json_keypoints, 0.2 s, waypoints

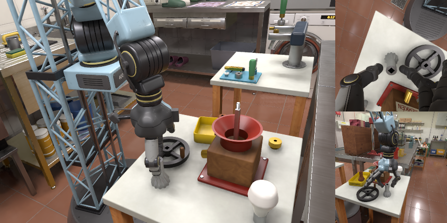R 426 -368 917, 0 0 -100, -23 97 0, 41, tips 0 -33 176, 30 125 157, 0 31 178, -30 124 157. Camera 647 -838 1357, -31 81 -50, 95 31 -8
{"arm": {"points": [425.9, -368.0, 1036.6, 432.8, -398.0, 916.6, 418.4, -338.3, 916.6], "thumb": [0.0, -33.2, 176.0], "index": [30.3, 124.5, 156.9], "middle": [0.0, 31.4, 178.0], "ring": [-30.3, 124.4, 157.2]}}

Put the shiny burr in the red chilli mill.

{"arm": {"points": [425.1, -367.0, 1034.3, 432.9, -398.0, 914.5, 418.3, -337.5, 914.1], "thumb": [0.0, -33.4, 176.0], "middle": [0.0, 31.6, 178.0], "ring": [-30.3, 123.6, 157.2]}}
